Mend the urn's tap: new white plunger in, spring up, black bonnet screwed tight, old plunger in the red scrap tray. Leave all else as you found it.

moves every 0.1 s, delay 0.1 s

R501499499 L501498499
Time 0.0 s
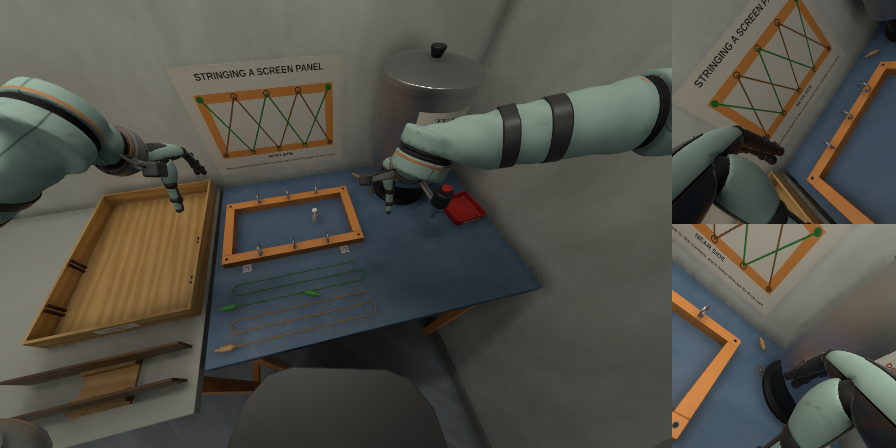C553 R528591339500600500503500600081t513490603i518589604m503590605e593520290 L429575328500600500497500400081t513510603i518411604m503410605e373559263 E501544

E490503
E467510
E441517
E429520
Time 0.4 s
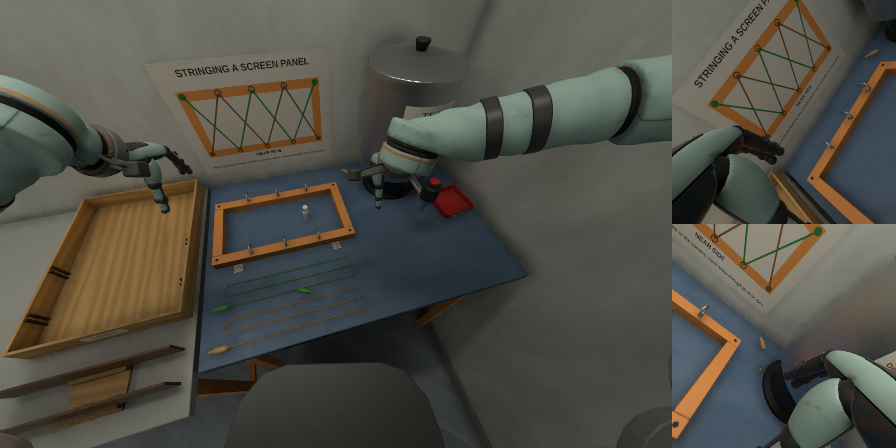C555 R519591341500600500495500600081t513490603i518589604m503590605e588520298 L422575322500600500505500400081t513510603i518411604m503410605e371558253 E497545

E439517
R501498499
hold
hold
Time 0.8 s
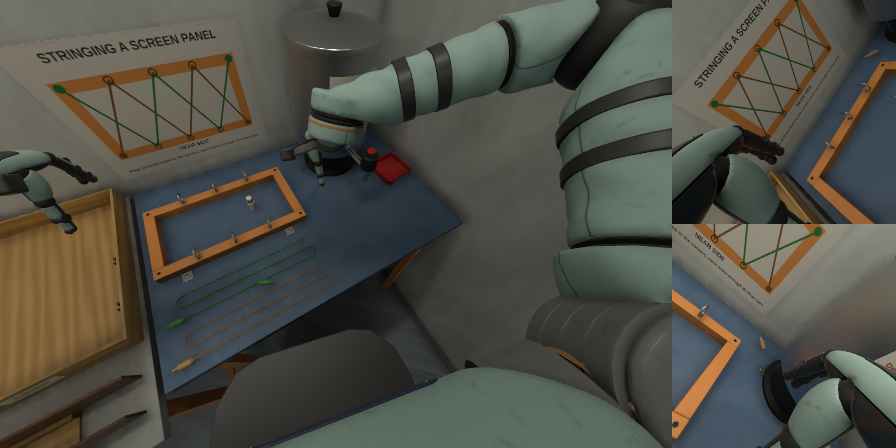C558 R491589343500600500471500596081t513490603i518589604m503590605e569519318 L402574302500600500529500404081t513510603i518411604m503410605e369557223 E483549

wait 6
Ri501500500m501500500
Ri502500500m502500500
hold
hold
hold
hold
hold
R501489499500505500500
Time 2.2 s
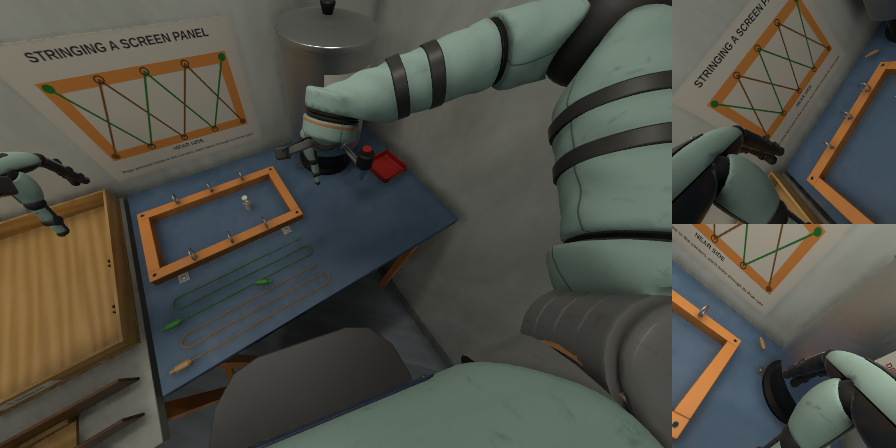C558 R491589343500600500471500596081t513490603i520589604m505590605e568519318 L401574302500600500529500404081t513510603i518411604m503410605e369557222 E483549

R502479499500510500500
R505475500500514500500
R509473501500517500500
R514476503500518500500
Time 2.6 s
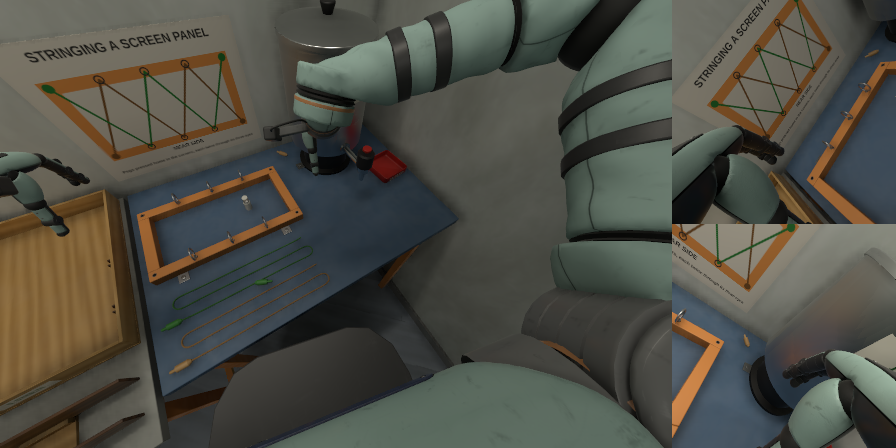C558 R492581344500600500487500599081t513490603i520589604m505590605e567514317 L402574302500600500529500404081t513510603i518411604m503410605e369557222 E483549

R519482505501518500500
R525488507501519500500
R529493507500518499500
R533497508500518499500
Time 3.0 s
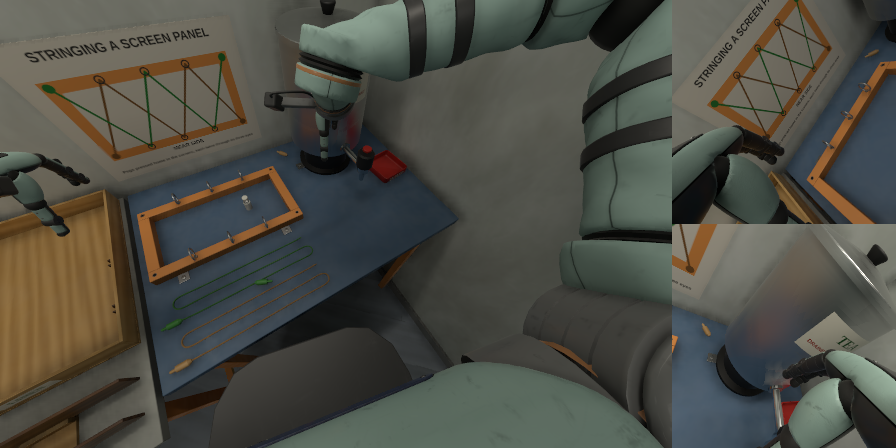C558 R503574347500600500519500598081t513490603i520589604m505590605e570508314 L401574302500600500529500404081t513510603i518411604m503410605e369557222 E483549

R535500509500518500500
R536501510500518500500
R535501509500517499500
R528501507500514499500
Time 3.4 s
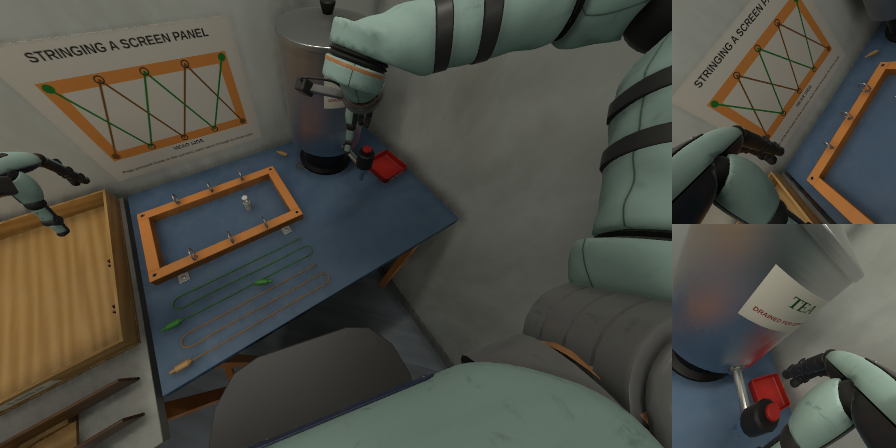C558 R516575351499600500542500591081t513490603i520589604m505590605e576508312 L401574302500600500529500404081t513510603i518411604m503410605e369557222 E483549

R520501505500510500500
R511500502500506500500
hold
hold
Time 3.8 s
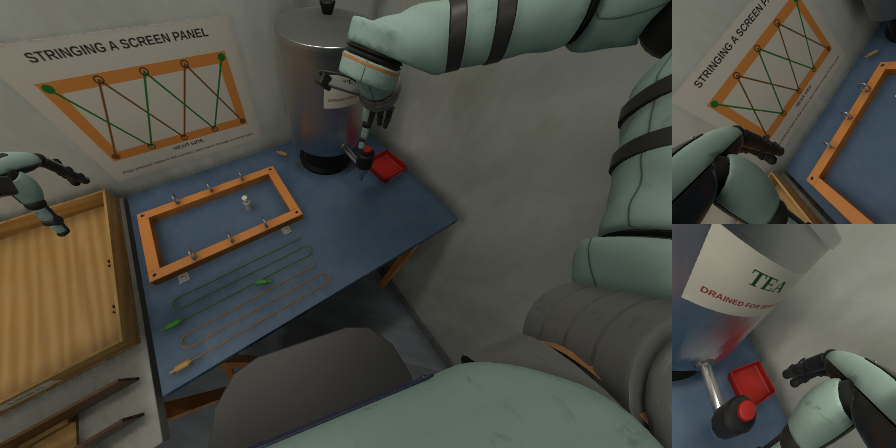C558 R523575353499600500554500584081t513490603i520589604m505590605e579509311 L401574302500600500529500404081t513510603i518411604m503410605e369557222 E483549

hold
hold
R501498499
R502497499
hold
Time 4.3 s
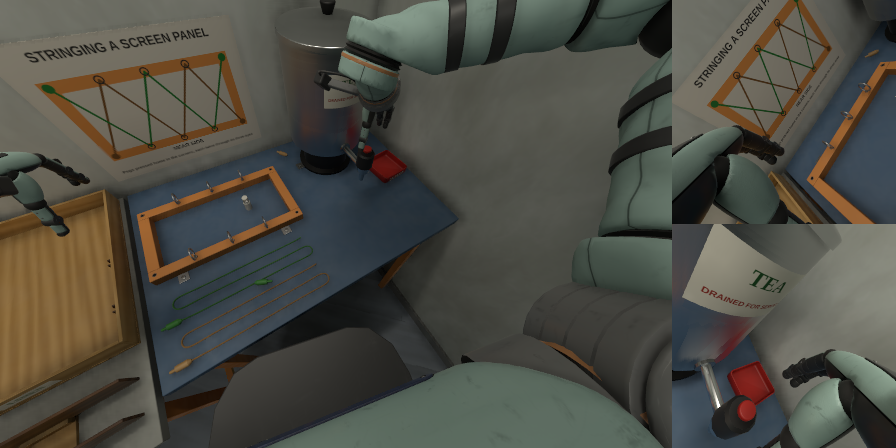C558 R523575353500600500554500584081t513490603i520589604m505590605e579508311 L401574302500600500529500404081t513510603i518411604m503410605e369557222 E483549

hold
hold
R500499499 L501498499e500497500
R500500499 L501495498e499486497
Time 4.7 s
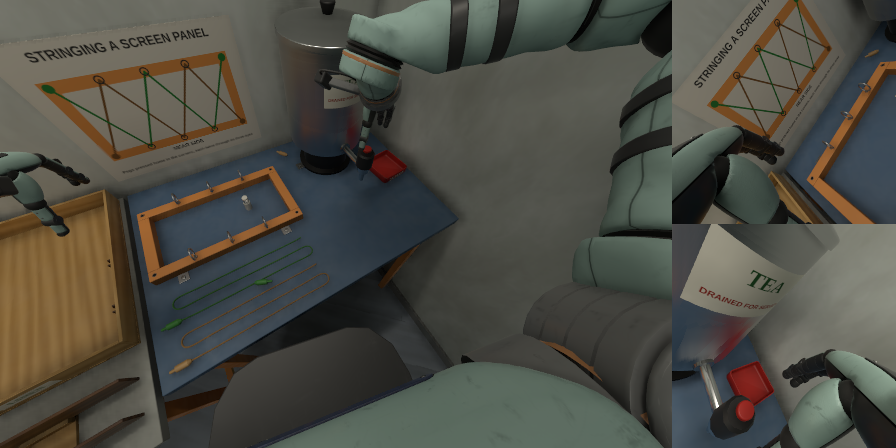C558 R523575353500600500554500584081t513490603i520589604m505590605e579508311 L402574302500600500529500404081t513510603i518411604m503410605e369557222 E483549

Re497499502 L501491498e498477494
Re497497502 L501488498e500475494
Re496494501 L500486499501500500500e501475495
R502500499e495493501 L500484499e501475496
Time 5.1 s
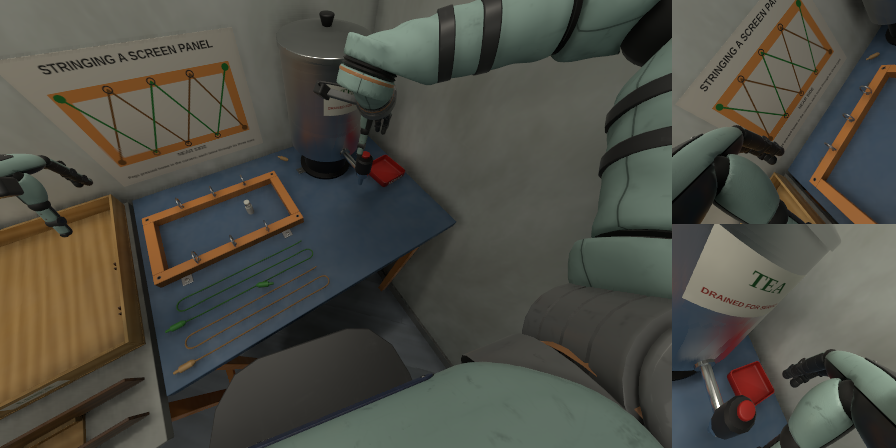C557 R522580355500600500554500584081t513490603i520589604m505590605e578511313 L401574304500600500530500404081t513510603i518411604m503410605e367550221 E483549

Re495494502 L501483499e502475497
Re495492502 L501480499e502474498
R501500499e494492501 L501479499e502475498
Re495494502 L501480499e502478499
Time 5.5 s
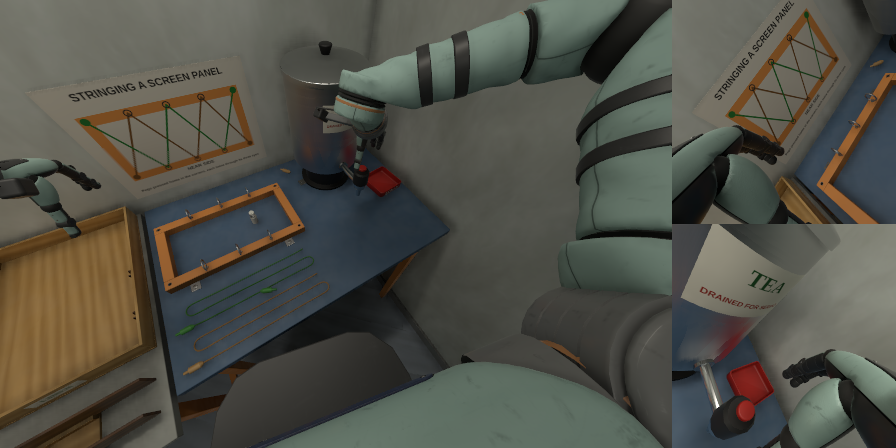C555 R521589359500600500554500584081t513490603i520589604m505590605e574515318 L399574307500600500530500404081t513510603i518411604m503410605e367546223 E483549

Re495493501 L500479499e503477499
Re494492501 L501479499e503476499
Re494492501 L501479499e503477500
Re494492501 L501480500e502478500
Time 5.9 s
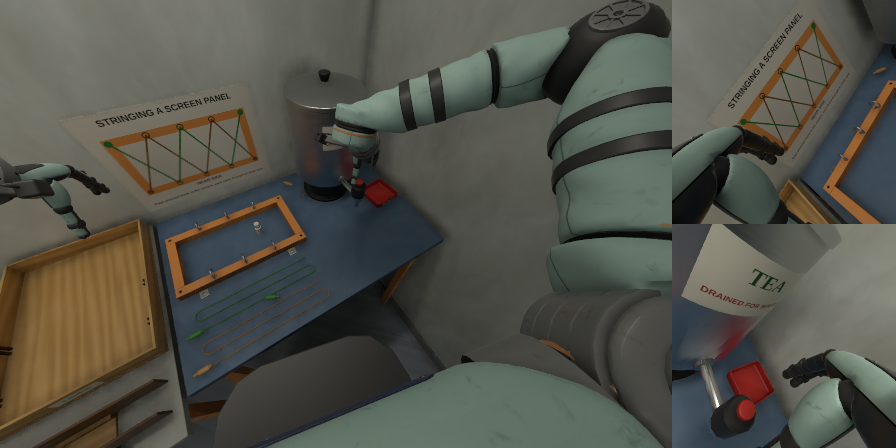C553 R520599364500600500554500584081t513490603i520589604m505590605e571522322 L398576312500600500530500405081t513510603i518411604m503410605e367546226 E483549

R501499499e495494501 L501483500e502480500
R501498499e496495501 L501485499e502483500
Re497495500 L501486499e502486501
R501498499e497497500 L501489499e502488502
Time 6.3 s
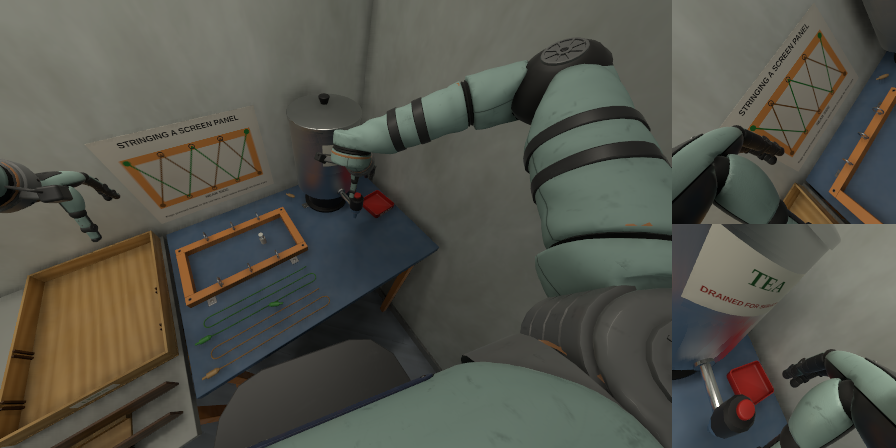C552 R519607366500600500554500584081t513490603i520589604m505590605e569528325 L397578315500600500530500405081t513510603i518411604m503410605e366547228 E483549

L500491500e501490501
L500493500500500500500e501494502
L501497499e500496500
Le500500501
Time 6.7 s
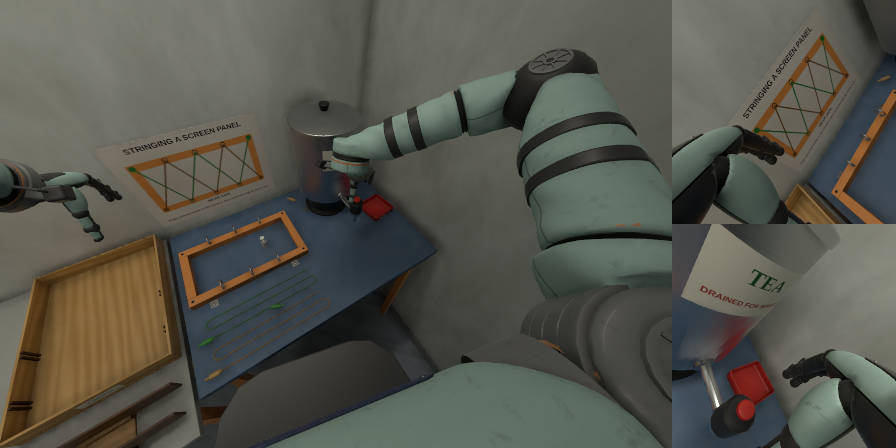C551 R519610367500600500553500585081t513490603i520589604m505590605e568529326 L397578316500600500530500405081t513510603i518411604m503410605e367545229 E483549

hold
hold
hold
R501502500500504500500t500503501i500494501m500496500
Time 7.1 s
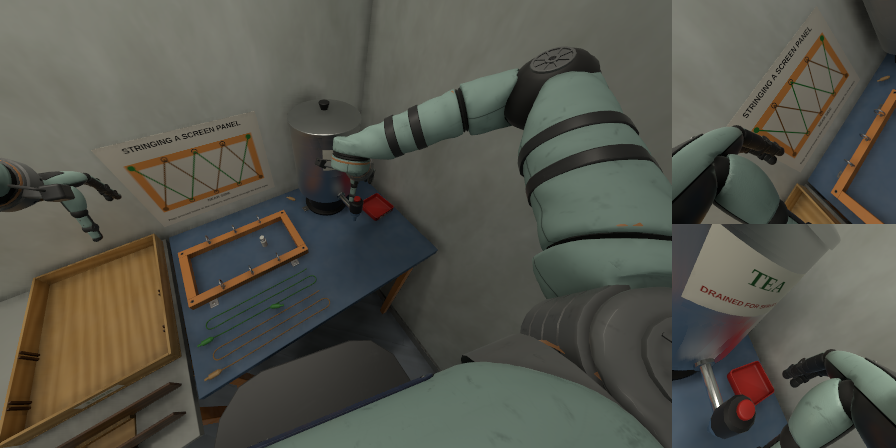C551 R519609367500600500553500585081t513490603i520589604m505590605e568529326 L397578316500600500530500405081t513510603i518411604m503410605e367544229 E483549

R501506501501507500500t500504501i500492501m500495500
R500508501501508500500t500504501m500495500
R500508501500509500500t500505501i500495500m500495500
R501508501500509500500t500506500i500495500m500495500
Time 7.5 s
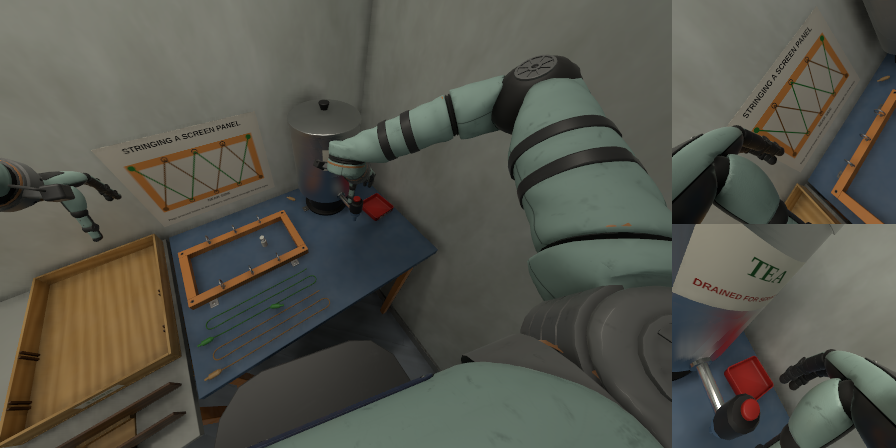C551 R518613368500600500562500578077t513494604i520581605m505585605e565531327 L397578316500600500530500405081t513510603i518411604m503410605e367545229 E483549

R501508501500509500500i500495500m500495500
R501508501500509500500t500504500i500495500m500495500
R501508501500509500500t500504500i500495500m500495500
R500508501500509500500t500505500i500495500m500495500
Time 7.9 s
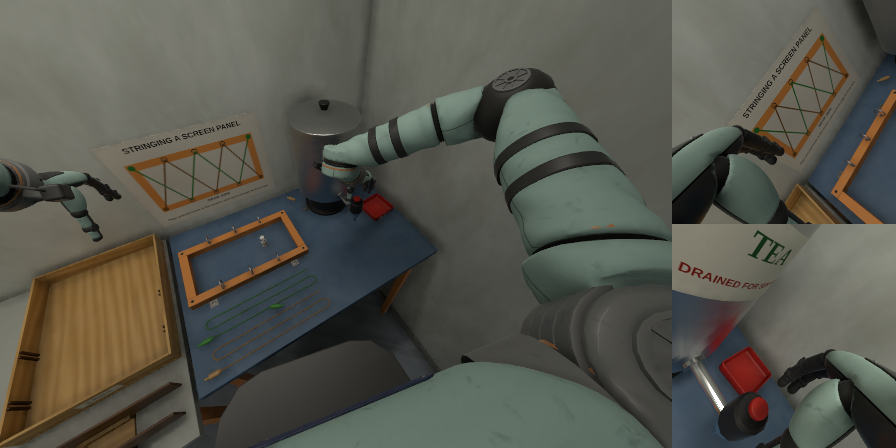C551 R518618369500600500574500568063t513500605i520574605m505578605e560535328 L397578316500600500530500405081t513510603i518411604m503410605e367544229 E483549

R500508501500509500500i500495500m500495500
R501509501501509500500t500504500i500495500m500495500
R501508501501509500500t500504500i500495500m500495500
R501508501500509500500t500504500i500495500m500495500
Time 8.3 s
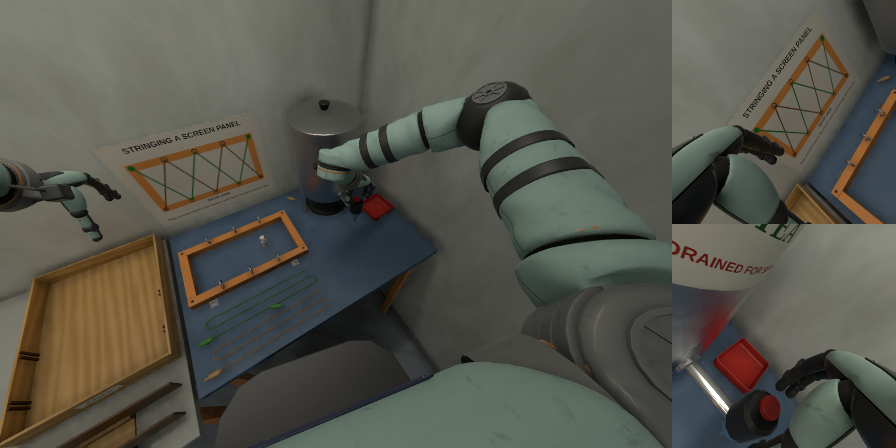C551 R518622370500600500583500556052t513505605i520568605m505572605e557540329 L397578316500600500530500405081t513510603i518411604m503410605e367544229 E483549

R501508501500509500500t500504500i500495500m500495500
R501508501500509500500t500504500i500495500m500495500
R500509500500508500500t500504500i500501500m500495500
R500508500500508500500t500504500i500501500m500495500
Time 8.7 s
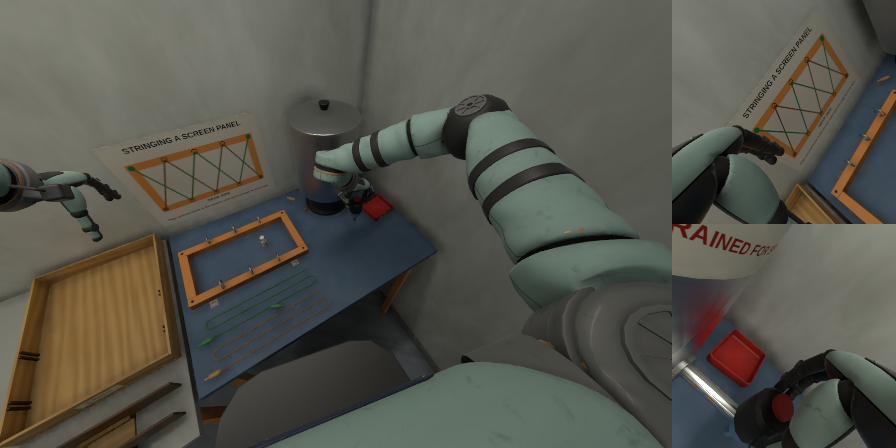C551 R518626371501600500589500546044t513509605i520564605m505566605e554543329 L397578316500600500530500405081t513510603i518411604m503410605e367544229 E483549

R500506500501507500500t500505500m500495500
R501503500501504500500m501500500
Rt500505500
Rt501512498i500494499m500494498
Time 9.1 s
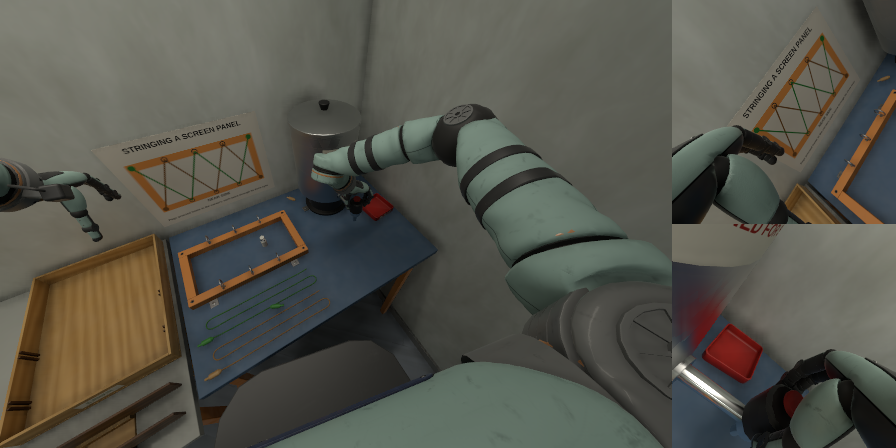C551 R518629371501600500592499538040t513513605i520566605m506564606e551546329 L397578316500600500530500405081t513510603i518411604m503410605e367544229 E483549

Rt502524494i499487498m499486496
Rt503534488i498482496m499481493
hold
Rt502527492i499486497m499484495
Rt502526493
Rt502524493i499488498m500485496
hold
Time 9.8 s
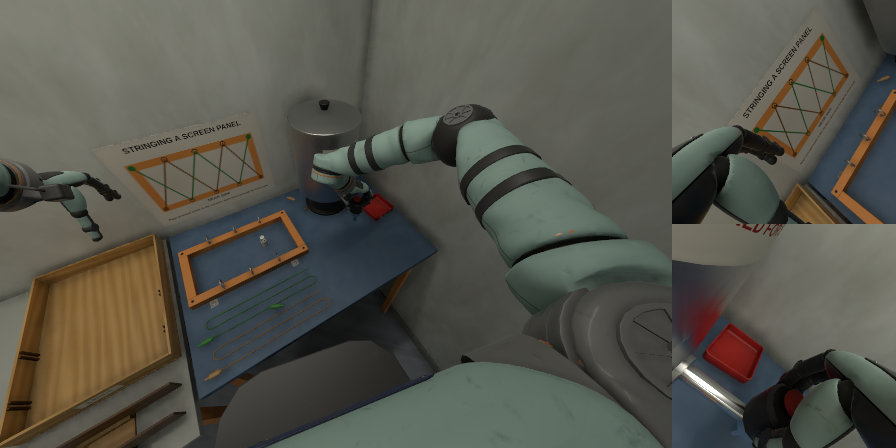C551 R518629371501600500592499538035t513515604i520563605m506563605e551546329 L397578316500600500530500405081t513510603i518411604m503410605e367544229 E483549

Rm500486496
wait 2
R502499499500495500500
R502499499500488500500
R502499500500482500500t501527492i498488497m499485495
R501499500500477501500t500530491i499486497m500484495
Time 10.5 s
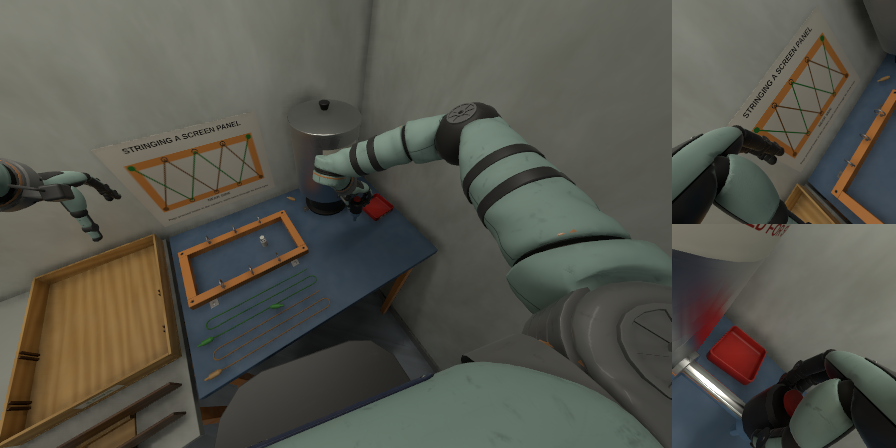C551 R518629371501600500587499549035t516515604i520563605m505562605e554545330 L397578316500600500530500405081t513510603i518411604m503410605e367544229 E483549

R501499500500473501500t498533488i499484496m500484494
R501499501500471500500t496535488i499483496m500484494
R500499501500463500500t494535488m500484494e527496497
R500499500500453500500
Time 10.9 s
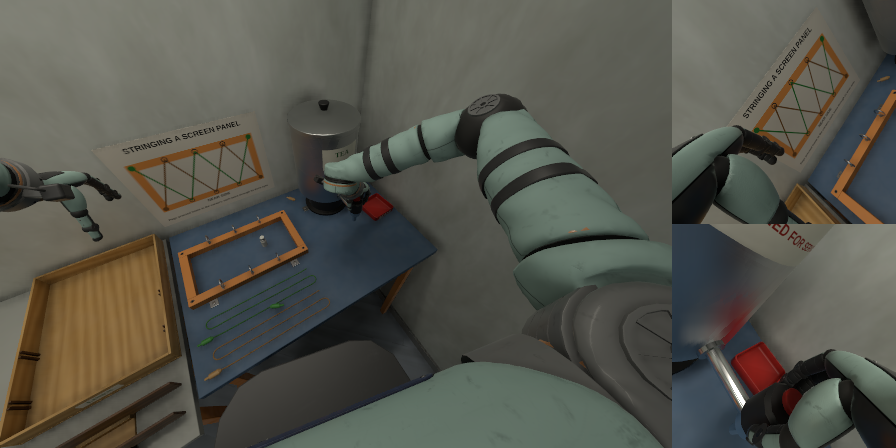C551 R518629371501600500559499581034t518515604i519562605m504561605e563542329 L397578316500600500530500405081t513510603i518411604m503410605e366545229 E483549

R501499500500450500500
R502499499500450500500
R503499499500450501500
R503500499499450501500
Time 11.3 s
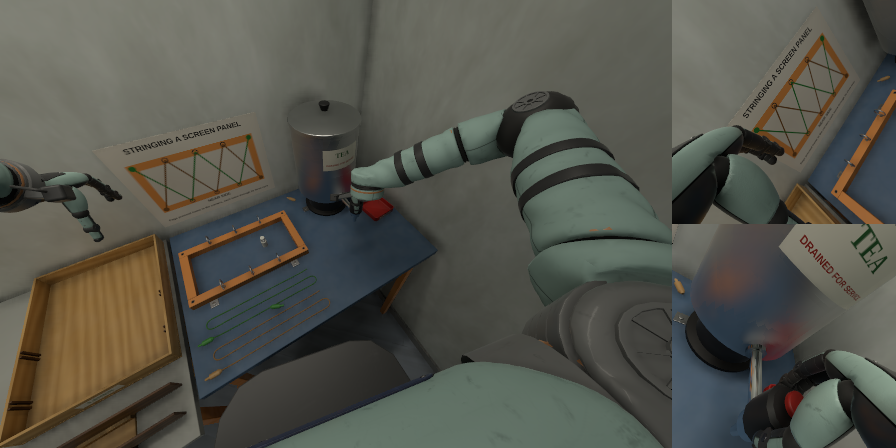C551 R518629371501600501487499599034t513515605i520562605m504562605e578540325 L397578316500600500530500405081t513510603i518411604m503410605e367545229 E483549

R503500499499452500500
R502501498499455501500e485477503
R502500499500470501500
R503499501501489501500t503533488m500480493
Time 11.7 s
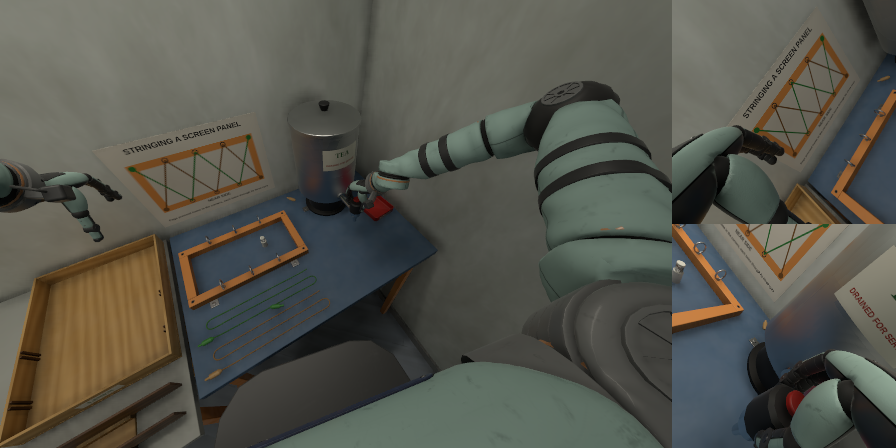C551 R518629371500600500430500571034t511516604i520562605m504563605e578534324 L397578316500600500530500405081t513510603i518411604m503410605e366545229 E483549

R503499500500498500500
hold
hold
R502499499500500500500
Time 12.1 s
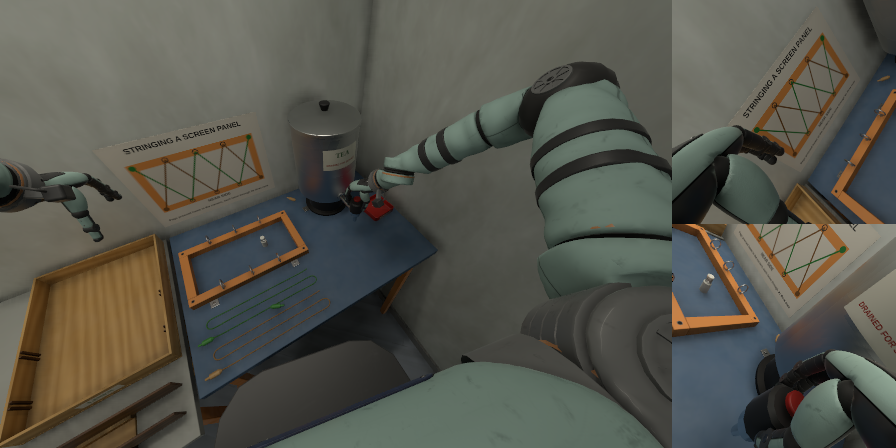C551 R518629371500600500423499563034t511516604i520562605m504563605e575531325 L397578316500600500530500405081t513510603i518411604m503410605e367545229 E483549

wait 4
R502499500500501500500t501518496i499491498m501490497
Rt501500500i500499500m500499500
R503499500t500499500i500501500m500501500
R502500499500503500500t500499500i500501500m499501500
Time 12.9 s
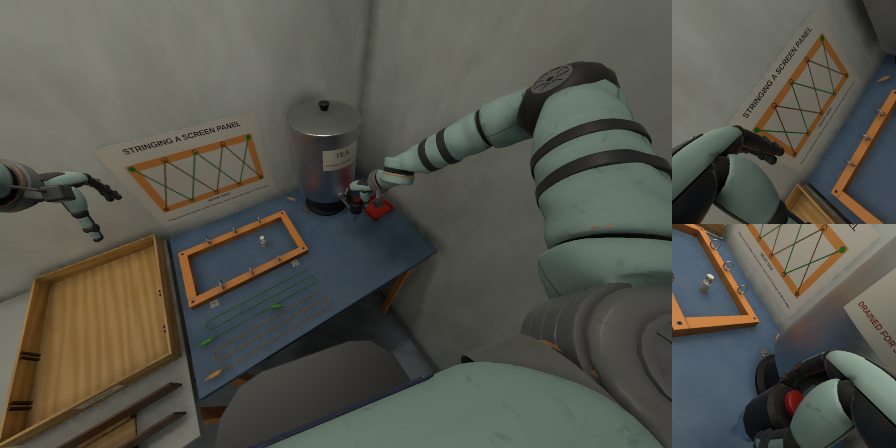C551 R518629371499600500423499564037t512514605i520564606m505564606e575531325 L397578316500600500530500405081t513510603i518411604m503410605e367545229 E483549

R501501498499518499500t499499500i500502500m499502500e519521497 Le500501501
R502500499500535499500t499498500i500502500m500502500
R503498501501545500500t500493500i499507500m500507500e508524500
R502498501501551501500t501495500i499507500m501506500e484510507
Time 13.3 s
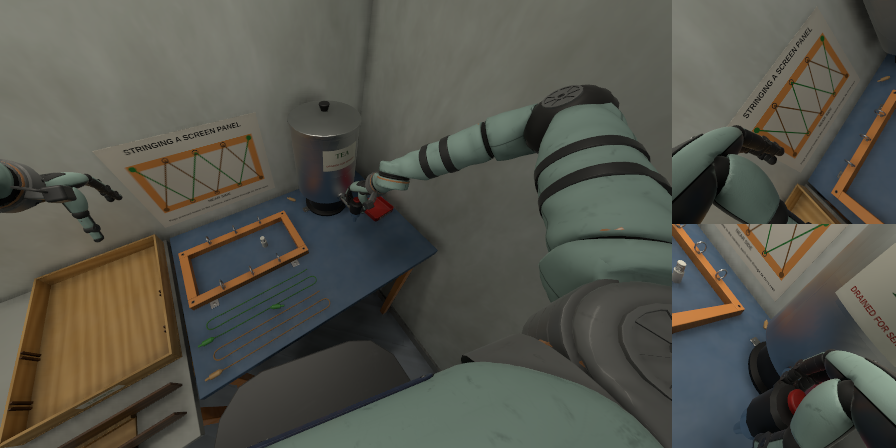C551 R518630371501600499443501582041t511513605i520566606m504567606e582539324 L397578316500600500530500405081t513510603i518411604m503410605e367545229 E483549

R499498500501554500500i500505500m501503500
R498497500501554499500t501500500i500499500m501499500
R499498499501555499500
R500498499501555499500
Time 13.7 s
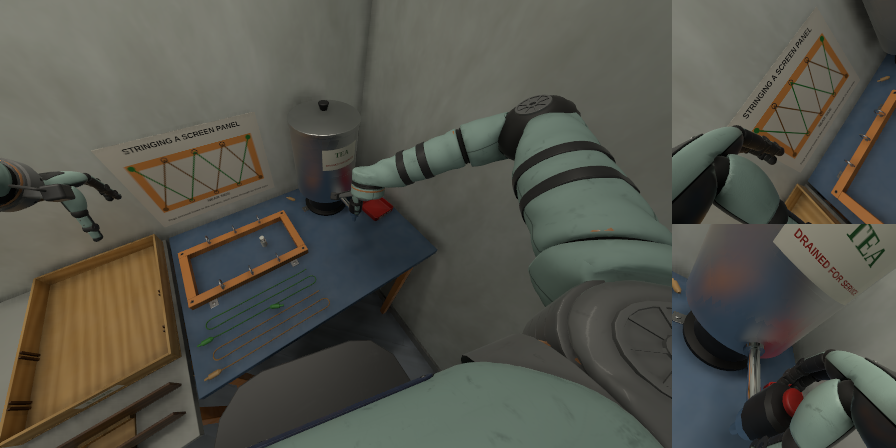C551 R518629371500600500529500596050t512508605i520571606m505571606e568543328 L397578316500600500530500405081t513510603i518411604m503410605e367545229 E483549

R500498499500555499500
R500498499500554499500
R500499498500540499500
R500499498500518500500
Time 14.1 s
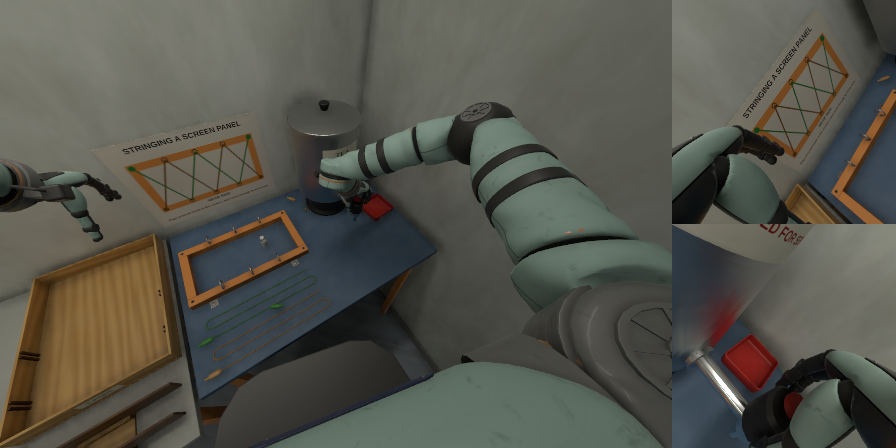C551 R519629372500600500585500552049t513509605i520570606m505570606e555546329 L397578316500600500530500405081t513510603i518411604m503410605e367545229 E483549

hold
R501498498
Rm500499500
Rt500505500i500496500m500494500
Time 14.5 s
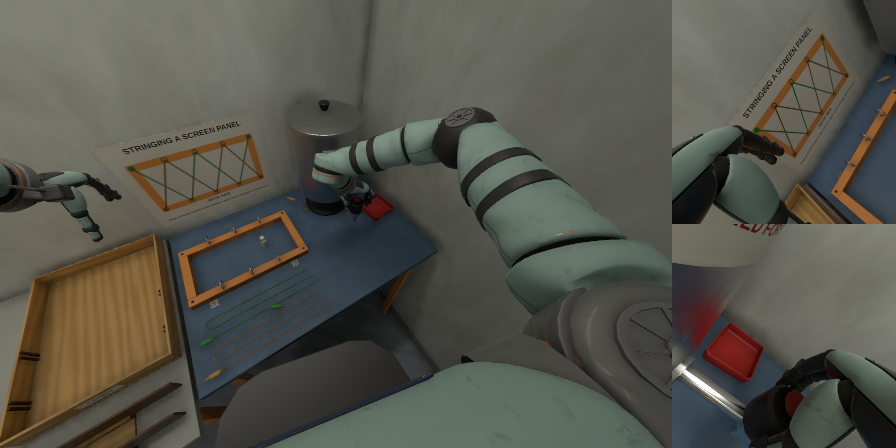C551 R518629371500600500592500538049t513509605i520570606m505570606e552547329 L397578316500600500530500405081t513510603i518411604m503410605e367545229 E483549

hold
Ri500496500m500494500
Rt500504500i500495500m500494500
Rt500499500i500495500m500494500
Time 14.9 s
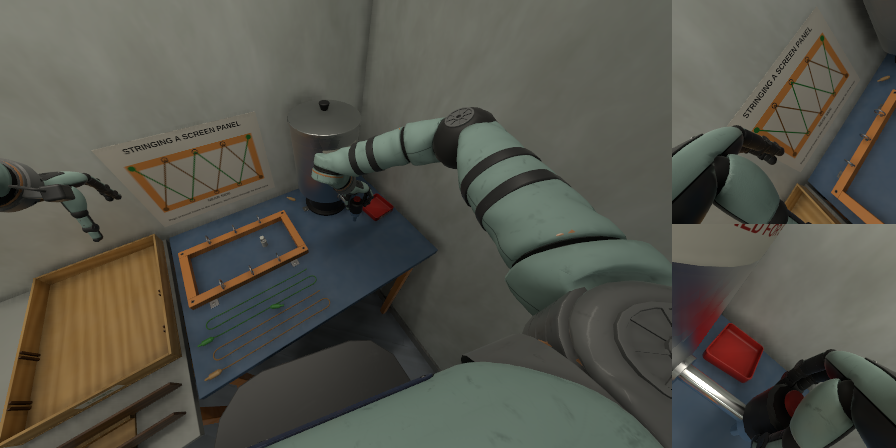C551 R518629371500600500592500538040t513512605i520566606m505564606e552547329 L397578316500600500530500405081t513510603i518411604m503410605e367545229 E483549

Ri500494500m500499499
R501499499500487500500t500504499i500498499m500496498
R501499499500466500500t501513498i500496499m500494498
R501498499500452500500t501519496i499493498m500491497
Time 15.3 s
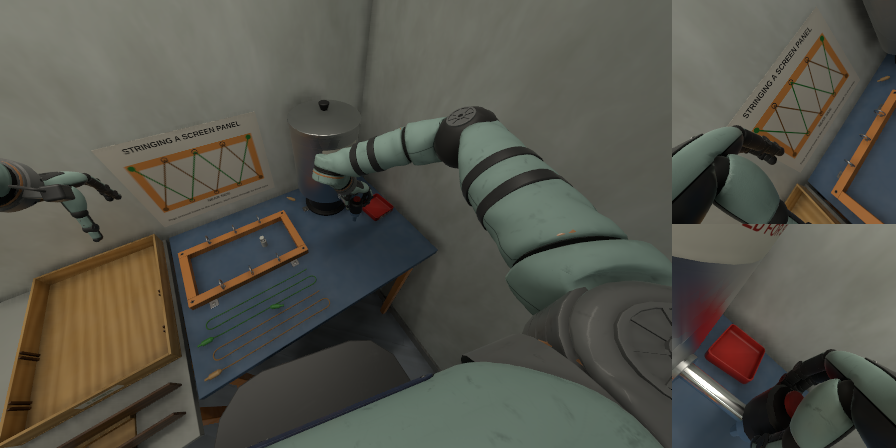C551 R518629371500600500589500546039t513511605i520563606m505563605e553546329 L397578316500600500530500405081t513510603i518411604m503410605e367545229 E483549

R501498499500447500500t501520496i499492498m500491497
R501498499500446501500i499491498m500490497
R501498499500446501500
R501498499500446501500
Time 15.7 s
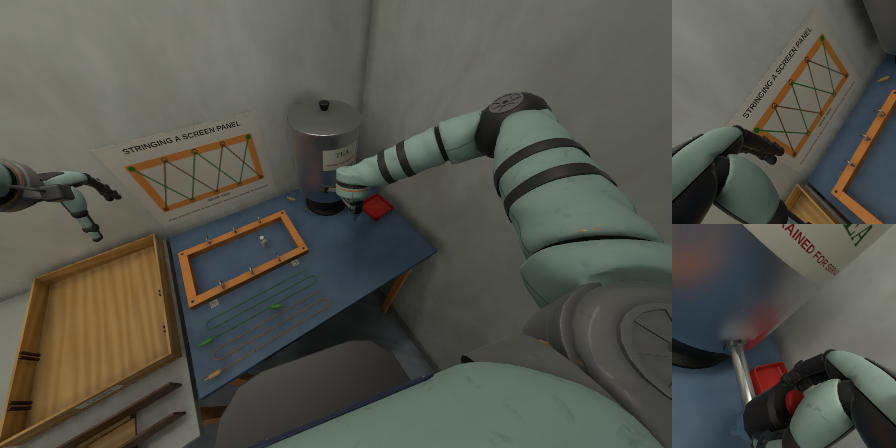C551 R518629371501600500521500598036t513514604i520562605m505562605e572541327 L397578316500600500530500405081t513510603i518411604m503410605e367545229 E483549

R502498499500446500500t500519496
R502498499500450500500
R501499498499455501500
R501499498499460501500
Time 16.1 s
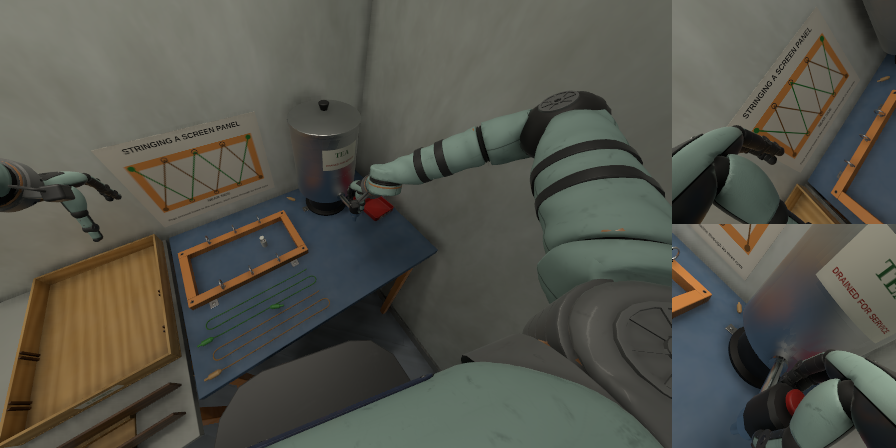C551 R518629371501600500445500583036t513515604i520563605m505563605e581537324 L397578316500600500530500405081t513510603i518411604m503410605e366545229 E483549

R502498500500476501500
hold
hold
Rt500515498i499492499m500490498
